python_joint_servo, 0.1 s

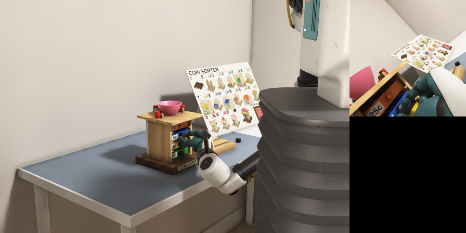R joints -12 16 61 -90 -80 -149, 295 -511 106, 73 -69 0, -66 -70 26, 7, tips 15 31 124, 16 60 126, 7 45 63, -10 43 56, -22 41 51. Torso joints 443. Base. Camera 349 850 516, -1 -97 -24, -100 2 -1
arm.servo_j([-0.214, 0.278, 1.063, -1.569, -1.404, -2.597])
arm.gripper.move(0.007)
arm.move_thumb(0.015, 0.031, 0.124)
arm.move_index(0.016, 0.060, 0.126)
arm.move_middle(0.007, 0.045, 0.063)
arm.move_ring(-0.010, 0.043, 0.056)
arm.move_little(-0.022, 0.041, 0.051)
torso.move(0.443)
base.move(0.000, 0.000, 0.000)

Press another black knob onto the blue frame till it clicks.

arm.servo_j([-0.208, 0.281, 1.055, -1.567, -1.401, -2.595])
arm.gripper.move(0.000)
arm.move_thumb(0.016, 0.038, 0.122)
arm.move_index(0.017, 0.053, 0.124)
arm.move_middle(0.007, 0.045, 0.064)
